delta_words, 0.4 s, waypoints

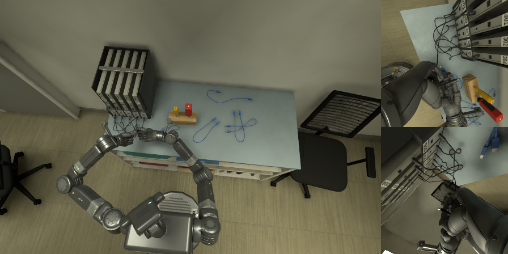R -320 1137 419, -86 -50 10, -49 86 12, 0, tips 18 36 106, 19 55 108, 7 45 63, -10 42 56, -22 42 51. L -312 1142 396, 81 39 44, 49 -86 -14, 18, tips 17 -24 107, 17 -70 107, 6 -43 75, -10 -40 66, -22 -39 60. Base. Camera 1354, 1 93 36, 100 -1 0

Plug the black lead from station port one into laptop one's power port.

R right 0t502512494i503489492m500500500r500500500l501500500 L right 11 down 5 away 6 tipaway 0 open 1t500501501i500500500m500500500r500500500l500500500 B500500500
